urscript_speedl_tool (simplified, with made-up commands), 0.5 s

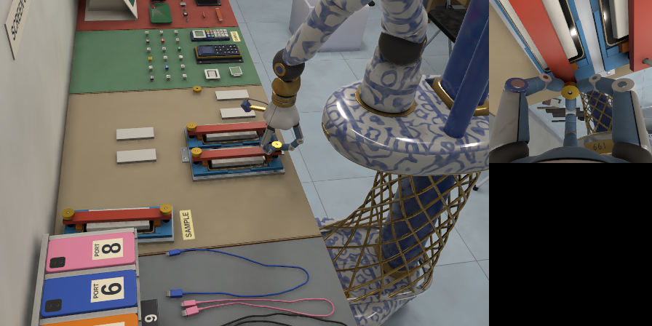R 141 846 1028, 0 100 0, 67 0 75, 20, tips 0 -19 132, 15 10 132, -14 9 132. Base. Camera 892, 4 66 75, 100 -7 0

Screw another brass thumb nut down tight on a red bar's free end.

speedl(in_tool([-0.002, -0.001, -0.001, 0.00, -0.01, 0.63]), a=5)
rq_move(209)
set_thumb([0.000, -0.017, 0.005])
set_index([0.019, 0.012, 0.010])
set_middle([-0.019, 0.015, 0.009])
set_base([0.000, 0.000, 0.000])
